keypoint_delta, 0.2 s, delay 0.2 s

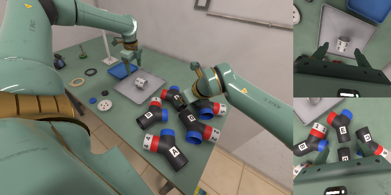R 169 376 347, -8 87 49, 90 -15 41, 86. L -67 368 564, 5 100 7, 54 -8 84, 82. Camera 508, 0 73 68, 100 0 0

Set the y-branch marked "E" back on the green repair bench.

R499499497499501499499501499 L498499499498502499498500499
